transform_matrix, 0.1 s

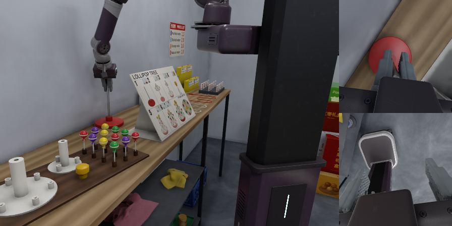R 329 -248 323, 0 0 -100, 0 -100 0, 94. L 427 533 176, 45 -10 -89, -19 -98 1, 14. Base. Camera -768 512 401, 93 -22 -28, -22 -98 3
right matrix: 1.000 0.000 -0.002 0.329 0.000 -1.000 -0.001 -0.248 -0.002 0.001 -1.000 0.323; gripper: 0.094
left matrix: 0.870 -0.194 0.454 0.427 -0.169 -0.981 -0.096 0.533 0.464 0.007 -0.886 0.176; gripper: 0.014
base: 0.000 0.000 0.000

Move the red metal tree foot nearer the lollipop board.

right matrix: 1.000 0.000 -0.001 0.330 0.000 -1.000 0.000 -0.248 -0.001 0.000 -1.000 0.323
left matrix: 0.870 -0.193 0.454 0.427 -0.169 -0.981 -0.095 0.533 0.463 0.006 -0.886 0.181; gripper: 0.000
